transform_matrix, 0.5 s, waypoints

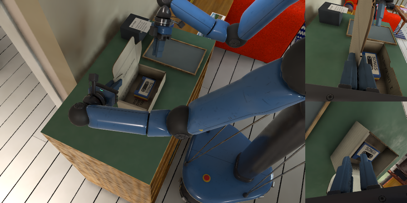R 499 -84 126, -5 54 -84, -74 55 39, 17. L 581 136 156, -9 -92 -37, -100 9 3, 7. Base. Camera 261 594 903, 19 -49 -85, -93 -36 0
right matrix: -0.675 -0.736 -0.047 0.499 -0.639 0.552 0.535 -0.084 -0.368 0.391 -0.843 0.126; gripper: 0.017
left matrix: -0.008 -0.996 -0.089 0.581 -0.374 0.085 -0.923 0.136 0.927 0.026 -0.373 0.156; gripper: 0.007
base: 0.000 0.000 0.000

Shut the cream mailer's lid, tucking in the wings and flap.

right matrix: -0.954 -0.294 0.059 0.560 -0.132 0.588 0.798 -0.128 -0.269 0.753 -0.600 0.130; gripper: 0.000
left matrix: -0.008 -0.996 -0.089 0.582 -0.377 0.086 -0.922 0.136 0.926 0.026 -0.377 0.156; gripper: 0.000
